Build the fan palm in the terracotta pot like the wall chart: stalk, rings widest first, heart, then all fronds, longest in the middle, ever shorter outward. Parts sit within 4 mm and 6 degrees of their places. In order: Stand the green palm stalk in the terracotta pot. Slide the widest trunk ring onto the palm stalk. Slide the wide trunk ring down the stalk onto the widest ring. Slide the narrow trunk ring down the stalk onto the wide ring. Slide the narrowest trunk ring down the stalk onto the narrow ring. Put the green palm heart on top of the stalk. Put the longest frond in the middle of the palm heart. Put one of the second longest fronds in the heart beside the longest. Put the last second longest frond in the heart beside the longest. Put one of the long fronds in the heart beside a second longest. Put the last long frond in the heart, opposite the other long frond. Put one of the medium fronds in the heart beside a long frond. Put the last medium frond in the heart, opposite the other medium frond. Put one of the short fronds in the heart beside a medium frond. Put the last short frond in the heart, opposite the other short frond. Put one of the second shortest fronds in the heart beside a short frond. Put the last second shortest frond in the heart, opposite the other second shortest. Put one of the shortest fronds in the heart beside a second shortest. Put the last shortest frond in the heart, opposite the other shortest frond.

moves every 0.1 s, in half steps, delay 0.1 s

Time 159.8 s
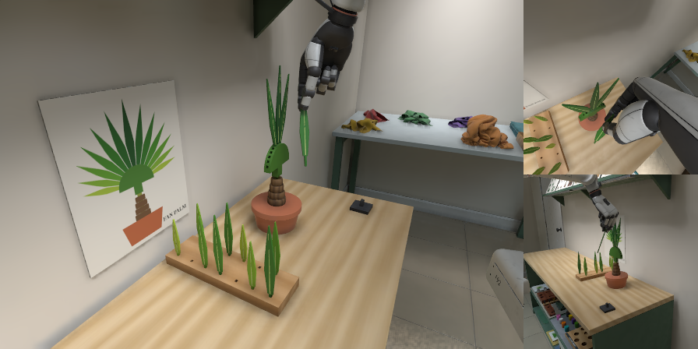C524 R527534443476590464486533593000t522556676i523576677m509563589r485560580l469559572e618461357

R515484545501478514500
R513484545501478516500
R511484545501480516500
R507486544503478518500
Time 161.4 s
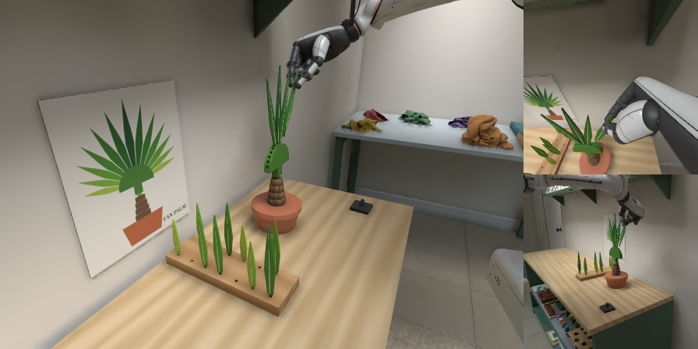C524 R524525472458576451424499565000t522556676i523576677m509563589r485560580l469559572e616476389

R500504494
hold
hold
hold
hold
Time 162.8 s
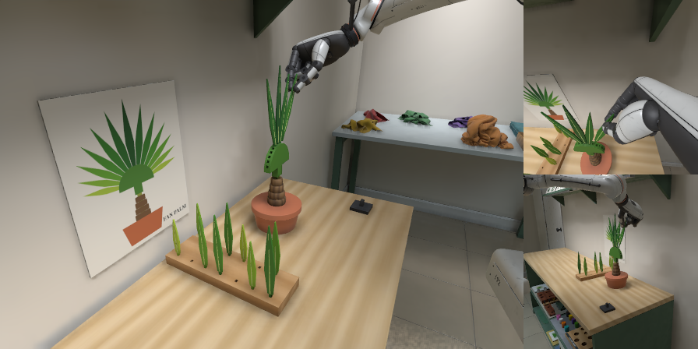C524 R523528471457576451424499565000t522556676i523576677m509563589r485560580l469559572e616475388

R502498494
R501500490
R499502488
R499504490
R500504494
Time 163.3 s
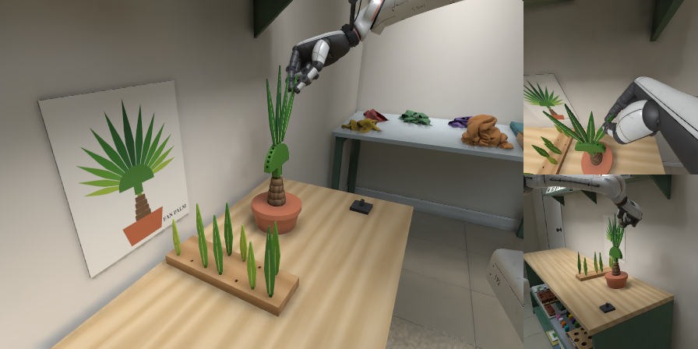C524 R523528470457576451424499565000t522556676i523576677m509563589r485560580l469559572e616474387

R500502496
R500504496
R500504496
R498506496
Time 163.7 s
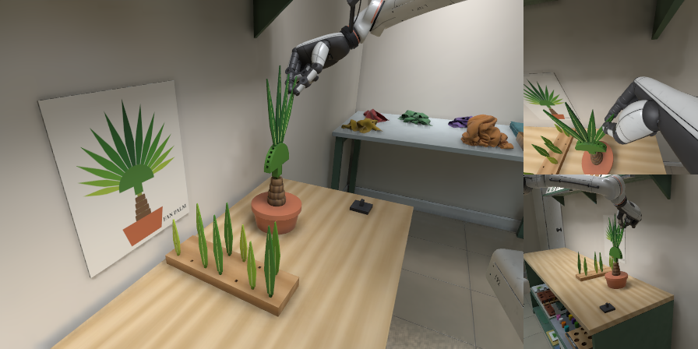C524 R522529469457576451424499565000t522556676i523576677m509563589r485560580l469559572e616474386

R498508494498500498500
R498508494
R496506494
R496508494500498500500
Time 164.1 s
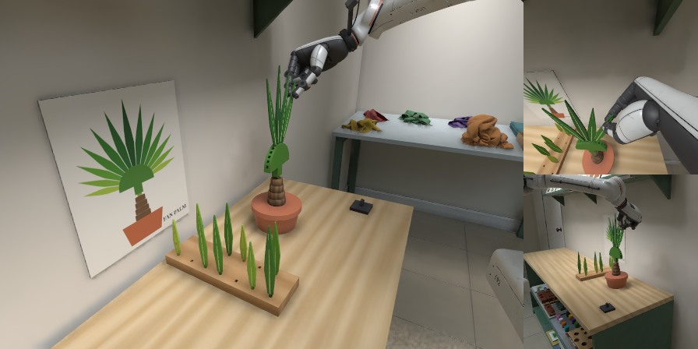C524 R522531468458576450424500565000t522556676i523576677m509563589r485560580l469559572e615474387

R498508494
R498508494
R500506492500500500500
R500504494
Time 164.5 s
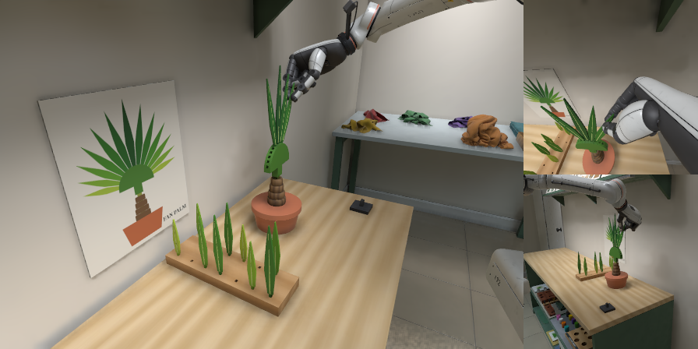C524 R521534468458576450424501565000t522556676i523576677m509563589r485560580l469559572e615475387

hold
hold
Rt501514495i502487495m500501500r500501499
Rt501506498i501494498m500501500r500501500
Rt500499500i500501500m500499500r500499500
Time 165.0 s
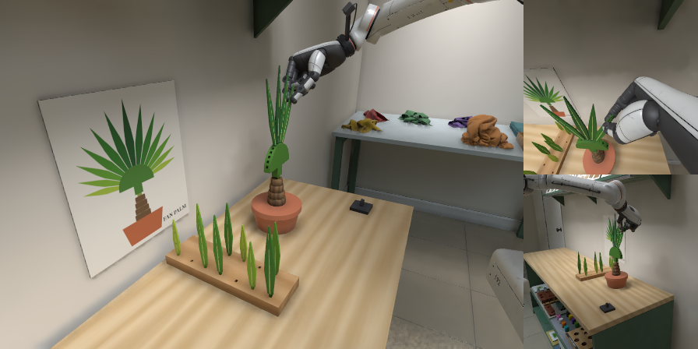C524 R521535467458576450424501565000t522556676i523576677m509564589r485560580l469559572e615475387

Rt500499500m500499500r500499500
Rt500499500i500501500
Rt500498500i499502500
Rt500498500i499503500
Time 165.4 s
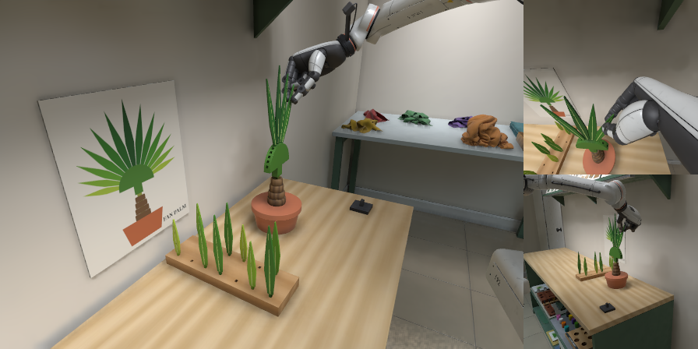C524 R521535467458576450424501565000t521554676i523578678m509563589r486559580l469559572e615475387

hold
Rt500498500i499503500m500500503r500499503l501498503
Rm500500506r500498509l500498505
Rt500498500i499503500m500496508l501496506
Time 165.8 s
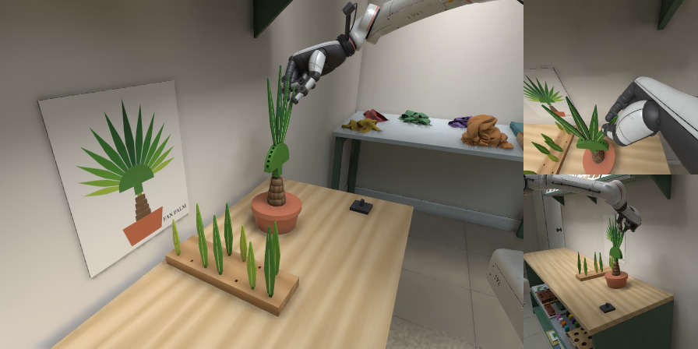C524 R521535467458576450424501565000t521552676i523580678m509563589r486559580l469559572e615475387

R502480498t500497500i499503500m499499509r500499504l501498507
R504456502m499501506r500500503l501500505
R508438503m500501506r500500503l500501504
R510436503500502496500i500501500m500500503l500500503
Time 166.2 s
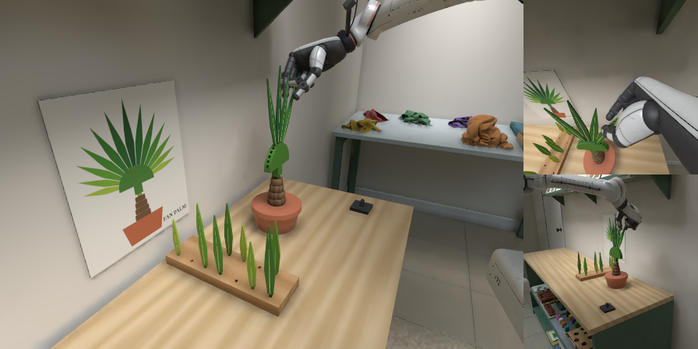C524 R521530468458576450424501565003t521549676i522584678m509562600r486557588l470556581e615475387

R512448493499508488500m500500503r500500503
R515468477497516480500t500499501m500500502r500500503
R518486465496520474500m500500502l501500501
R520492461498522472500
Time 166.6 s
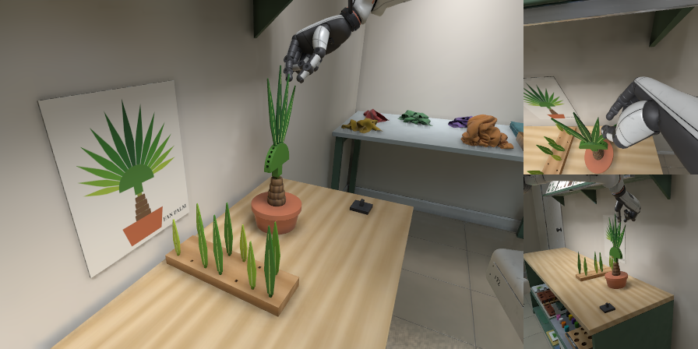C524 R524520467461578452429508570004t521548676i522585678m509562604r486557593l469556584e616472383

R519498459498524470500
R517504453498524470500
R511510447498522470500
R506514443498520472500
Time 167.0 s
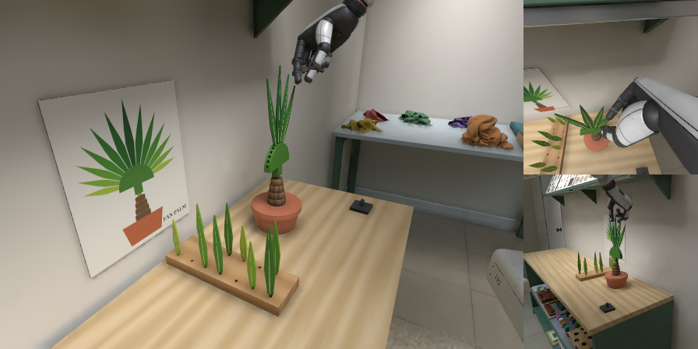C524 R528521458470585456446523581004t521548677i522585678m509562605r486557594l470556585e618465371

R500518442498520472500
R496522442500520474500
R490524440500520476500
R486526439500520476500
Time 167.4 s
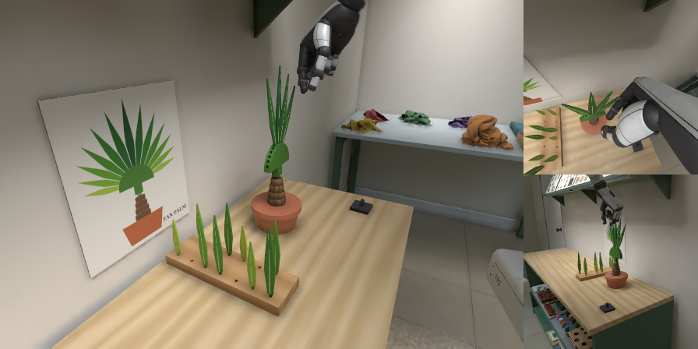C524 R529525447479589460466532588004t521548677i522585678m509562605r486557594l470556585e619462361

R482530437502518476500
R480532437503518478500
R476536435503520480500
R472536436505520480500
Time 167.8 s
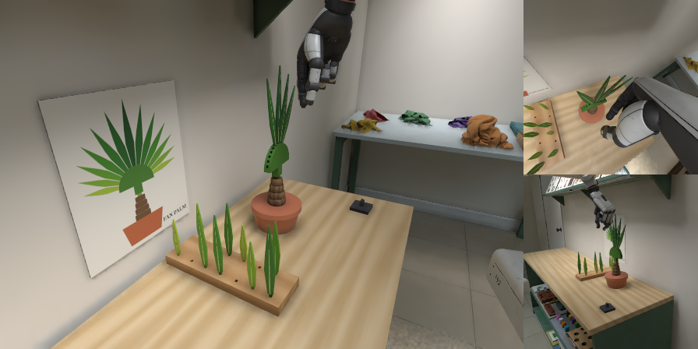C524 R526532434488593464485534593004t521548677i522585678m509562605r486557594l470556585e618461355

R470538432505522482500
R468540430507522482500
R467542428507524482500
R465542426509524483500
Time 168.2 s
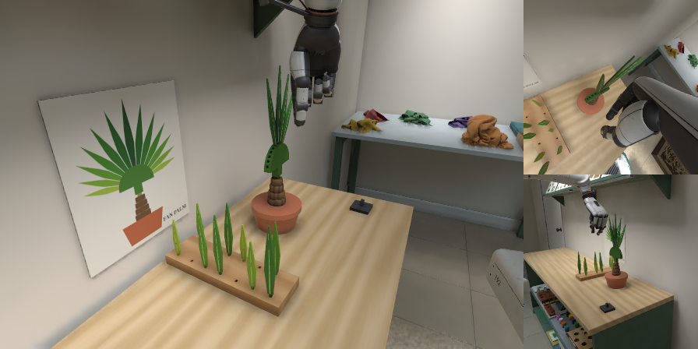C524 R521540420495595470506530595004t521548677i522585678m509562605r486557594l470556585e613461352

R463546422513526483500
R463550416515528483500
R465552414515528487500
R466552412517528489500
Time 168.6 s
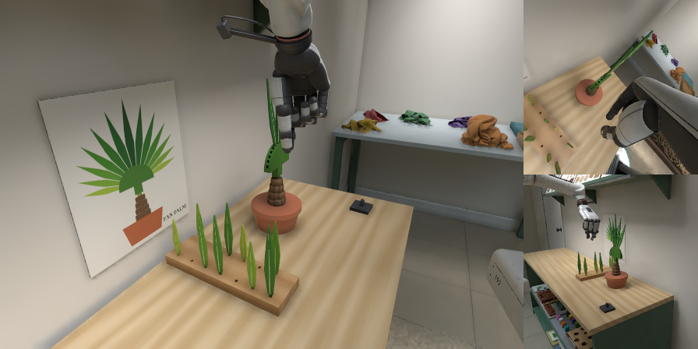C524 R513550404501598481529518594004t521548677i522585678m509562605r486557594l470556585e603464349

R468554408519528489500
R470556410519526489500
R475556413520526493500
R479552419520524495500
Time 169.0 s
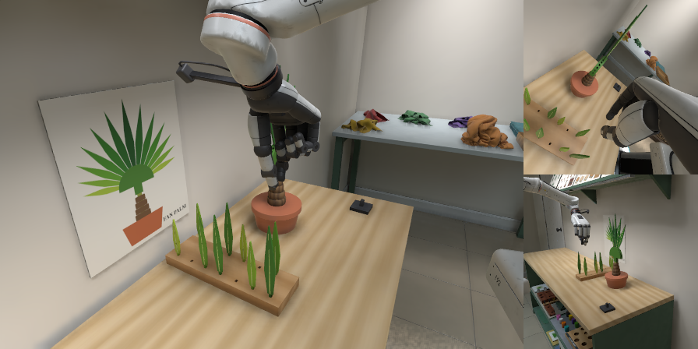C524 R507561385506600496550500587004t521548677i522585678m509562605r486557594l470556585e589470344

R486542435516518495500
R489530455510512497500
R497516476504508500500
R501504492
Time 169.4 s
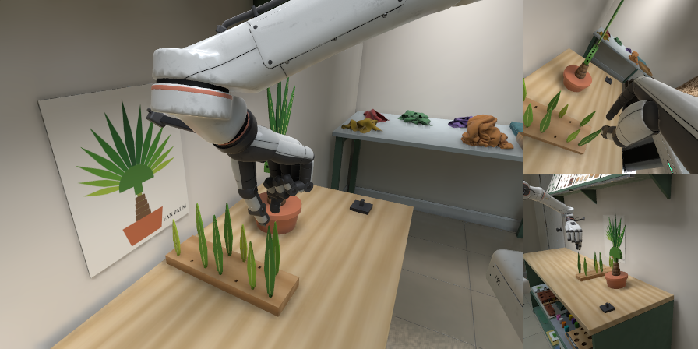C524 R503570372509599509562487578004t521548677i522585678m509562605r486557594l470556585e578478338

hold
R502498502
hold
hold
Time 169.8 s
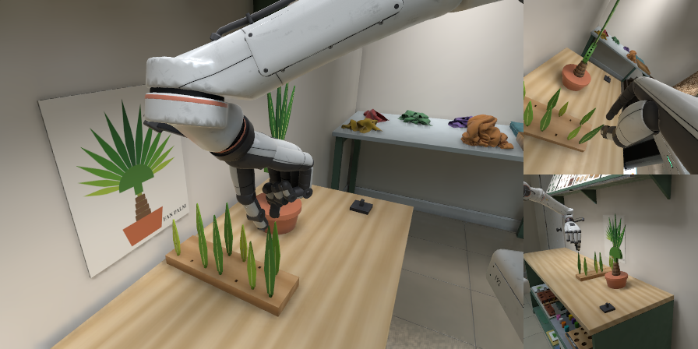C524 R503571370509599509563487577004t521548677i522585678m509562605r486557594l470556585e577478337

hold
R502500506
hold
hold
hold
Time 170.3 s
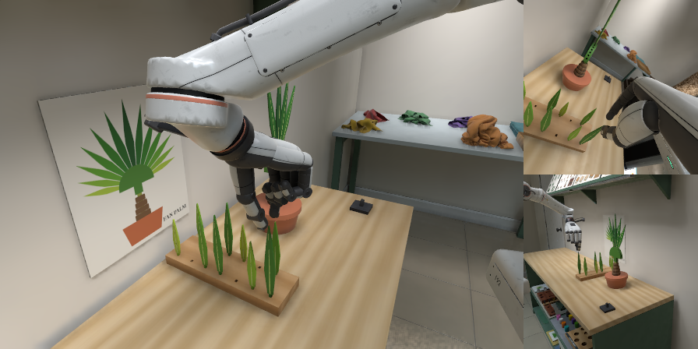C524 R503571371510599509563487577004t521548677i522585678m509562605r486557594l470556585e577478338

R506526500
R508552498502498500500t501504500i500499501
R506558498t500506500i500496501
R504546500t500506500i500495500
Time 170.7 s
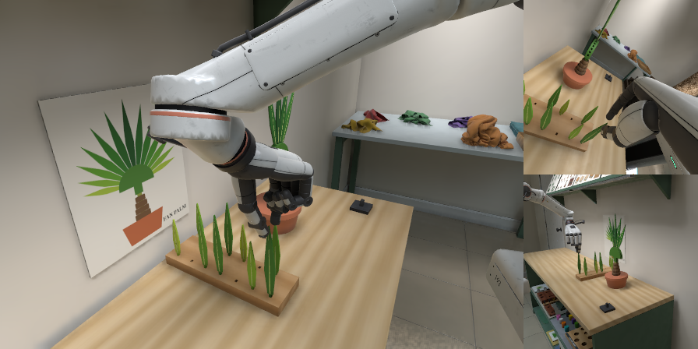C524 R503577371510599510562486577004t521548677i522585678m509562605r486557594l470556585e576479337

R504524502t500506500i501493500
Rt500505500i501493500
R502498500t500505500i501494500
R502498500t501504498i501495498
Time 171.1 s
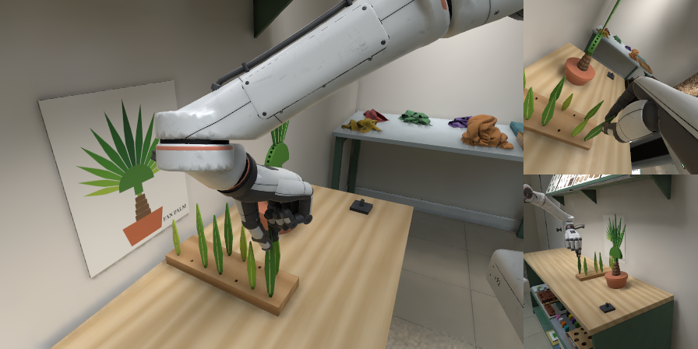C524 R504584371510599510562486577000t521555677i523579679m509562605r486557594l470556585e574481337

Rt501511496i502489496m500500497r500500497l500500497
Rt502517493i503483493m500499495r500500496l501500496
Rt502518494i503483493r500500496
Ri503482493m500500495r500500496l501501496
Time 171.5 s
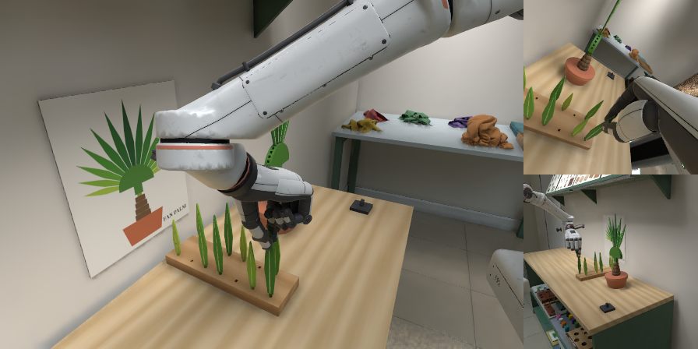C524 R504584371510599510562486577000t522557676i524577679m509562602r486557591l470556582e574481337

Rm500500495r500500496
Rr500501496l501501497
Rm500500496r500501496l500501497
Rm500500496r500501496l500501497
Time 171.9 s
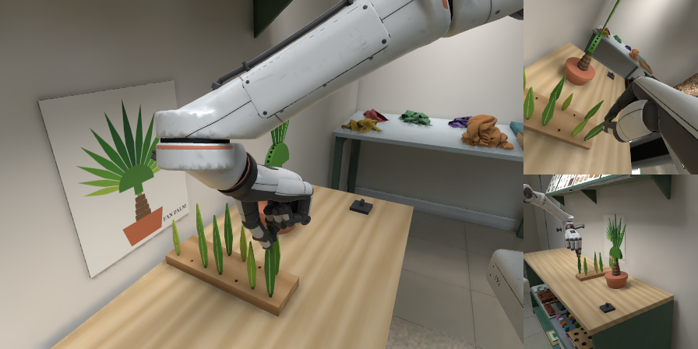C524 R504584371510599510562486577000t522558676i524577678m509561597r486557587l470557578e574481337

hold
Rm500501496r499501497l500501497
R502496502
R502478502m500502498r499502498l500501498
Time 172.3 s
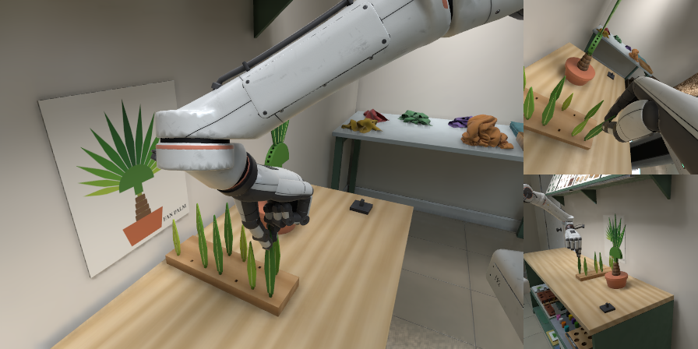C524 R504584371510599510562486577000t522558676i524577678m509562592r486558582l470558575e574481337

R502458502
R502446506496490500500
R501442510494476498500m500501499r500502499
R501438516494468496500
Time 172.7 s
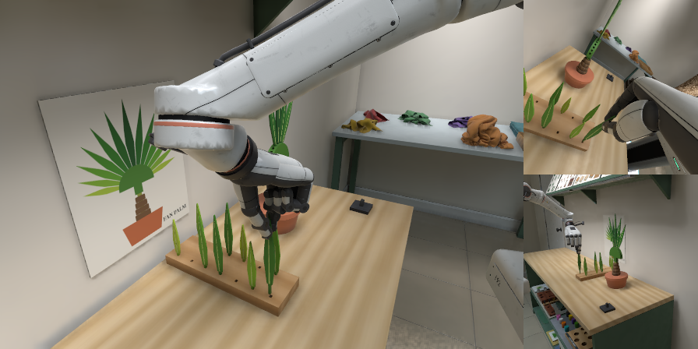C524 R503578371509599510561487578000t522558676i524577678m509563590r486560580l469559573e577478337

R499434518494466496500
R495434522496466498500
R494434524496466498500
R490436527496464498500
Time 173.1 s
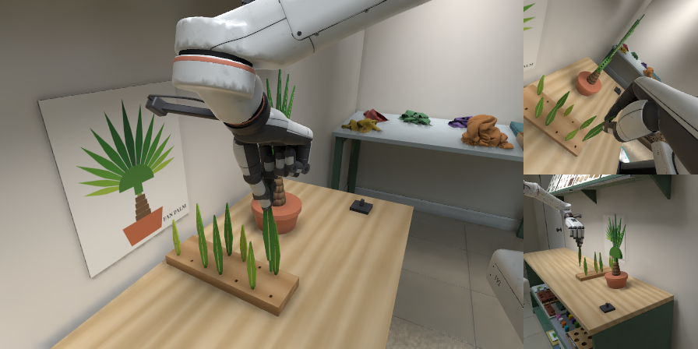C524 R502563375509599507537490592000t522558676i524577678m509564589r486561580l469559573e587471338

R488436529498464500500
R486440533500464500500
R482442535500464502500
R484446539502464500500
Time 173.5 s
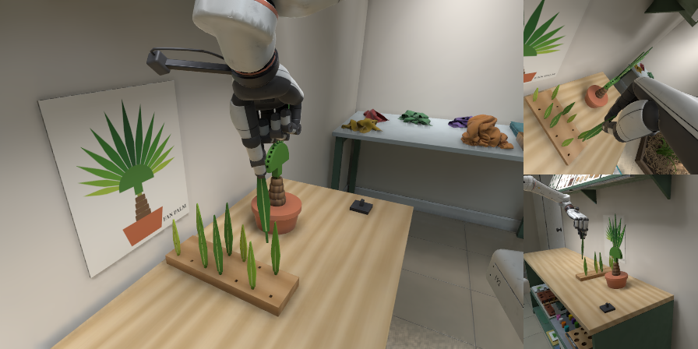C524 R500551380509599506514492599000t522558676i524577678m509564589r486561580l469559573e596466339

R489450545504464500500
R493454549506464498500
R495460550506466496500
R499462552508466496500
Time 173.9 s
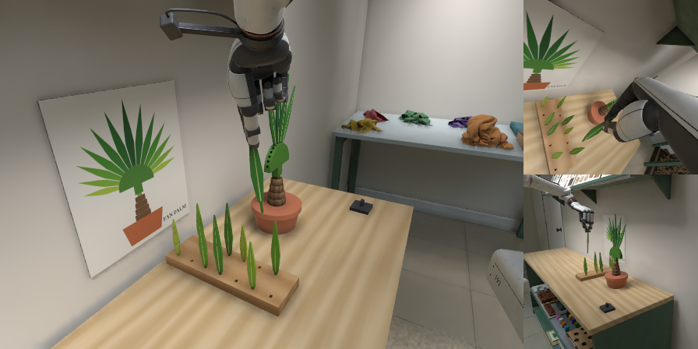C524 R496539391509599511483491598000t522558676i524577678m509564589r486561580l469559573e602464341

R501466552510466495500
R505468552510466493500
R507470552512466493500
R507470552512468493500
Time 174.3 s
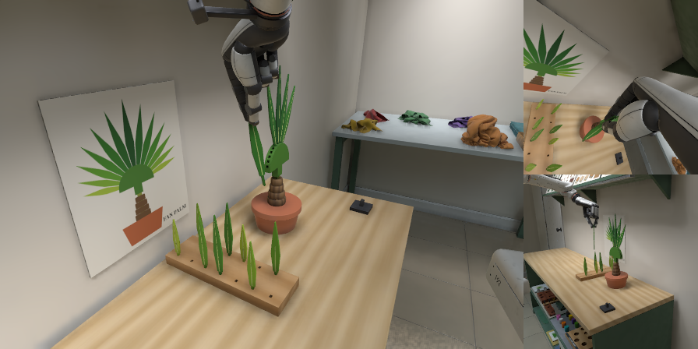C524 R495531402511597519457487589000t522558676i524577678m509564589r486561580l469559573e608462343

R509472552511468491500
R509476550513468491500
R511478545514468493500
R511478543514468493500
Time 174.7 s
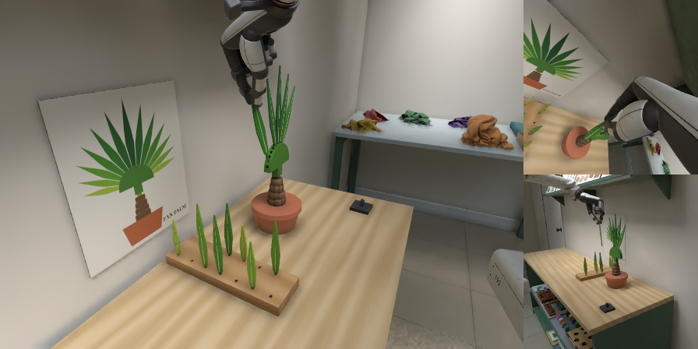C524 R496525414512594531435484574000t522558676i524577678m509564589r486561580l469559573e612460344

R512482539514470493500
R510494531512478493500
R509502523508484498500
R509518517504492500500
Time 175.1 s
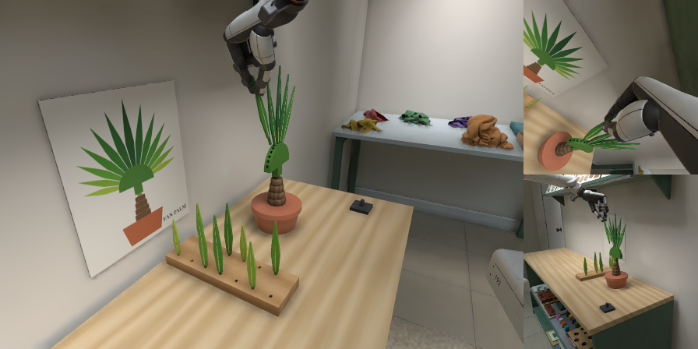C524 R498522422510590541421482558000t522558676i524577678m509564589r486561580l469559573e617459345

R509524513
R506518508500500500500
Rt503517494
hold
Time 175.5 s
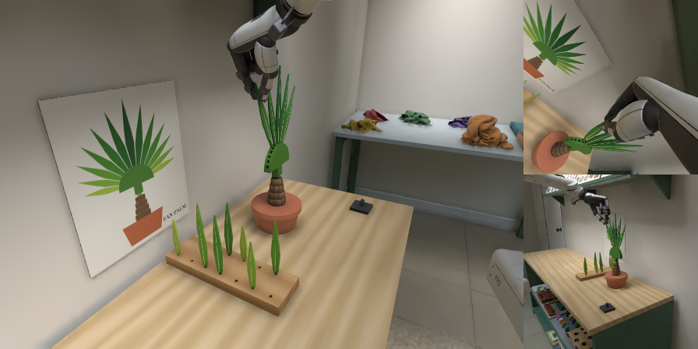C524 R499526426509589544418482554000t522558676i524577678m509564589r486561580l469559573e618459345

hold
hold
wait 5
R502498498
hold
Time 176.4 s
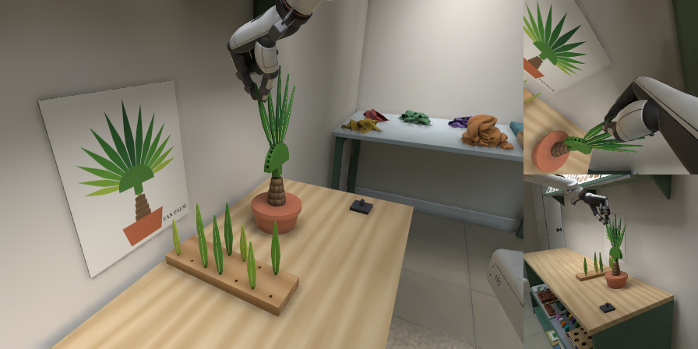C524 R499526426509589544418482554000t522558676i524577678m509564589r486561580l469559573e618459345

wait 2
R504498502
R506500506
R509500509
R506502508
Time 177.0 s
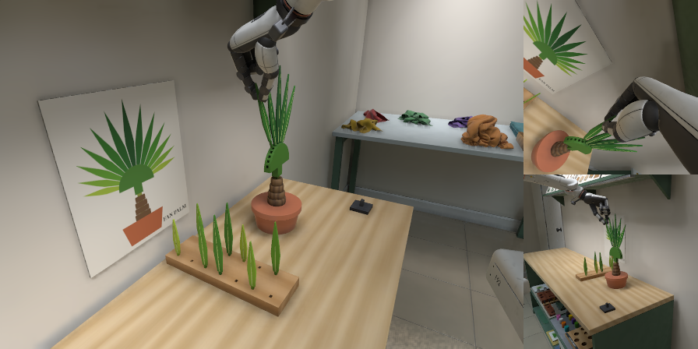C524 R499526427509589544418482554000t522558676i524577678m509564589r486561580l469559573e618459345

R506502504
R504504502
R504504502
R504504502
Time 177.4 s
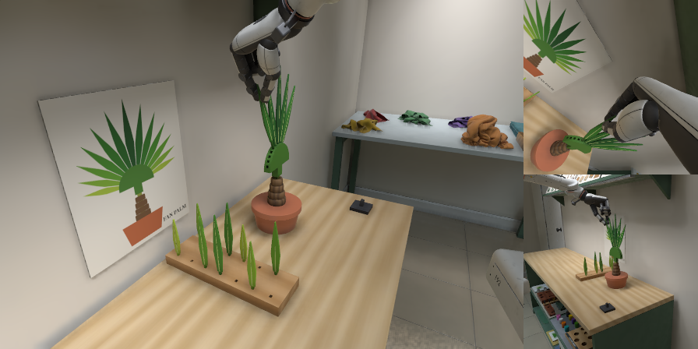C524 R500527428509589544417482554000t522558676i524577678m509564589r486561580l469559573e618459345

R504504504
R504506504
R504508504
R504508504
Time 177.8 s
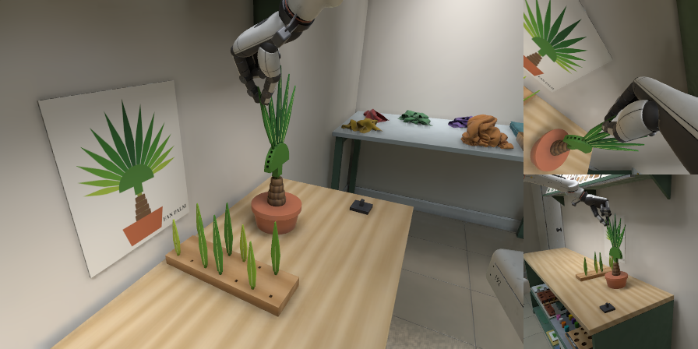C524 R500528429509589544418482554000t522558676i524577678m509564589r486561580l469559573e618459345

R504508504
R504508504
R504508502
R504508502
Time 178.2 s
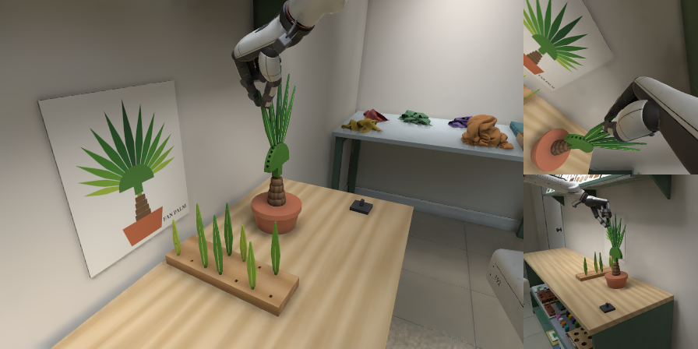C524 R501531430509589544418482554000t522558676i524577678m509564589r486561580l469559573e618459346

R504508504
hold
R502500500
hold
